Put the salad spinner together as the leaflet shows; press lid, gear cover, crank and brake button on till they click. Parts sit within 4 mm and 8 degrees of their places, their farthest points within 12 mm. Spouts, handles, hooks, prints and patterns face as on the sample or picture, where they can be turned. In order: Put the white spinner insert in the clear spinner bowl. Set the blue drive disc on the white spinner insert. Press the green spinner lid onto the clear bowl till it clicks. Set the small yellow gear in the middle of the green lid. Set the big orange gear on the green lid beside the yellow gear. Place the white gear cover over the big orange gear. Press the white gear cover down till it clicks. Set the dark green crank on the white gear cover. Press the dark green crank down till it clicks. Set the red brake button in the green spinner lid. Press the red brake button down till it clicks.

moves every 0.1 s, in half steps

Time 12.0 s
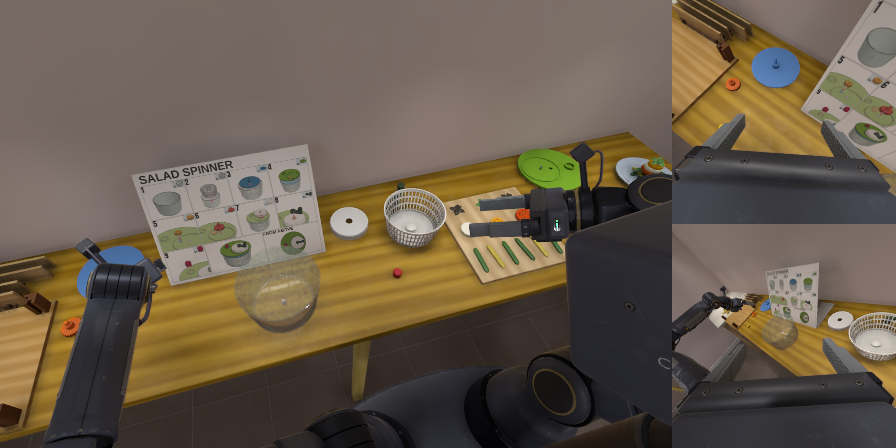C550 R557616350414542528545540580110e633588260 L388661344454576545570500571110e431613241

L504496499
hold
L503498499
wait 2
R501498503
R497496509502502501500
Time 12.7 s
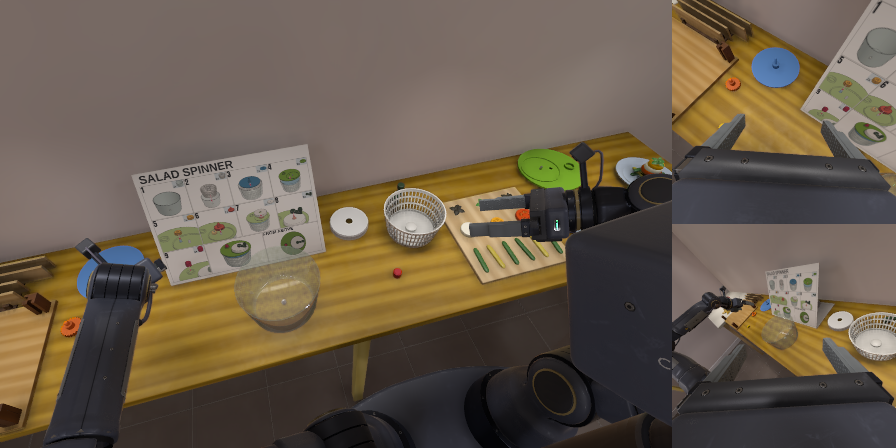C550 R557616350414542528545540580110e633588260 L388661344454576545570500571110e431612241

R491492520506502500500
R487488531511504499500
R481484544515506501500e490482528
R475480555516508501500e485478537
R469478565521508501500e486478548
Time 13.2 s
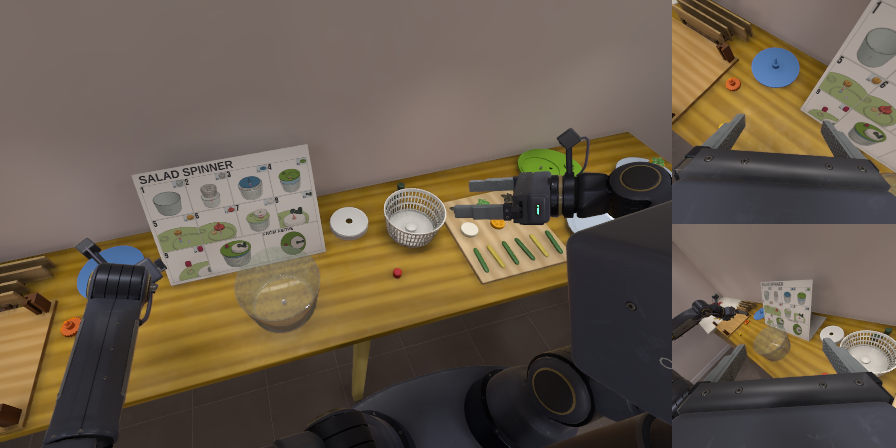C550 R552613360415538536549532581110e632584267 L388661344454576545570500571110e431612241

R466478575523510500500e485476556
R462478584523514502500e483476566
R460478590523516502500e483478573
R458482598523518500500e480482582
R459490600524518498500e478486588
